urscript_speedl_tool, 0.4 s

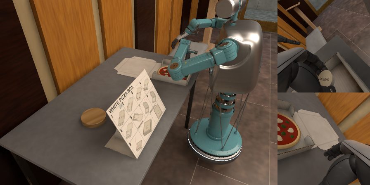R 341 753 1676, 0 100 0, -100 0 -2, 96, tips 15 -12 123, 22 106 124, 4 106 126. L 365 788 1468, 0 100 0, -36 0 -93, 32, tips 16 -24 124, 21 -71 125, 4 -72 125. Base. Camera 885, -1 59 81, 100 2 0

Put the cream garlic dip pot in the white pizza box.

speedl(in_tool([0.000, 0.000, 0.000, 0.00, 0.00, 0.00]), a=5) # right
rq_move(0) # right
set_thumb([0.000, 0.000, 0.000]) # right
set_index([0.000, 0.000, 0.000]) # right
set_middle([0.000, 0.000, 0.000]) # right
speedl(in_tool([0.025, -0.048, 0.135, 0.01, 0.00, 0.10]), a=5) # left
rq_move(208) # left
set_thumb([0.000, 0.000, 0.000]) # left
set_index([0.000, 0.000, 0.000]) # left
set_middle([0.000, 0.000, 0.000]) # left
set_base([0.000, 0.000, 0.000])
